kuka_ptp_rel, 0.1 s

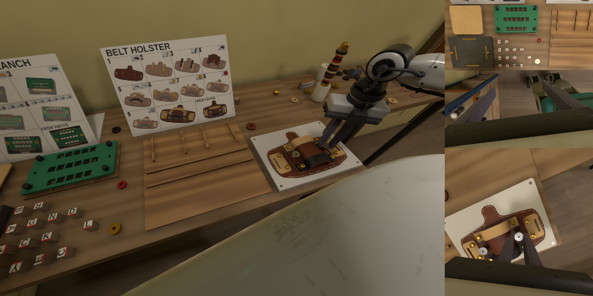R joints 73 101 -79 116 -90 83 54, 305 -492 55, 0 0 -100, -64 -77 0, 22. L joints 142 68 -100 117 127 -114 56, 300 310 314, 0 0 -100, 0 -100 0, 128. Torso joints 370. Base. Head -25 52. Camera 138 -32 474, 56 -26 -79, -43 -90 0

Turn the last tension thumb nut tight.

R: PTP_REL {A1 -0.65, A2 0.08, A3 0.52, A4 0.01, A5 0.09, A6 -0.21, A7 11.91}
R: GRIP(0.2)
